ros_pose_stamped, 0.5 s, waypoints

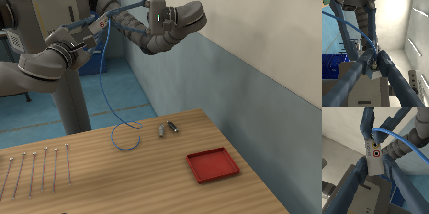R 425 -72 1206, -38 92 12, 49 31 -82, 27. L 466 -40 1235, -66 -75 2, -13 14 98, 6. Camera 989 -478 1397, -49 65 -59, 79 61 1
right_pose: {position: {x: 0.4249, y: -0.0725, z: 1.2063}, orientation: {x: -0.582, y: -0.315, z: -0.080, w: 0.745}}
right_gripper: {position: 0.0269}
left_pose: {position: {x: 0.4660, y: -0.0401, z: 1.2349}, orientation: {x: 0.629, y: -0.309, z: -0.191, w: 0.687}}
left_gripper: {position: 0.0059}

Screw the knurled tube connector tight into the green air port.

right_pose: {position: {x: 0.4328, y: -0.0664, z: 1.1923}, orientation: {x: -0.468, y: -0.397, z: -0.151, w: 0.775}}
right_gripper: {position: 0.0002}
left_pose: {position: {x: 0.4672, y: -0.0398, z: 1.2341}, orientation: {x: 0.494, y: -0.271, z: -0.245, w: 0.789}}
left_gripper: {position: 0.0002}
